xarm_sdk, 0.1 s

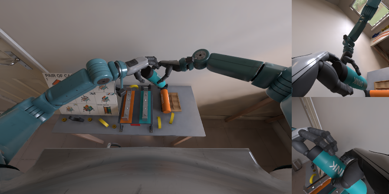R 474 -48 1068, -46 66 -60, 82 57 -1, 50, tips 14 15 124, 23 79 125, 7 79 125. L 452 -17 1119, 33 -47 -82, -47 67 -57, 78, tips 15 0 124, 23 -94 126, 7 -93 125. Base. Head 0 57. Camera 109 0 1447, 54 0 -84, 0 -100 0
right.set_servo_cartesian([473.6, -48.0, 1068.0, -179.4, -53.4, 124.6])
right.set_gripper_position(439)
right.move_thumb(14.2, 14.6, 124.2)
right.move_index(23.5, 79.1, 125.1)
right.move_middle(6.7, 79.4, 125.0)
left.set_servo_cartesian([451.6, -16.9, 1119.3, -145.0, 0.1, -145.3])
left.set_gripper_position(694)
left.move_thumb(14.7, 0.2, 124.3)
left.move_index(23.5, -93.5, 125.6)
left.move_middle(6.5, -92.9, 125.2)
base.move(0.0, 0.0, 0.0)
head.move(0.1, 57.3)

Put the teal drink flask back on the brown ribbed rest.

right.set_servo_cartesian([473.4, -48.1, 1068.8, -179.5, -53.4, 124.6])
right.set_gripper_position(308)
right.move_thumb(17.1, 38.5, 119.3)
right.move_index(22.5, 66.8, 123.2)
right.move_middle(6.4, 66.8, 121.9)
left.set_servo_cartesian([449.5, -14.4, 1123.4, -145.0, 0.1, -145.3])
left.set_gripper_position(689)
left.move_thumb(14.8, -0.6, 124.4)
left.move_index(23.4, -93.8, 125.6)
left.move_middle(6.6, -93.0, 125.2)
base.move(-0.1, 0.0, 0.0)
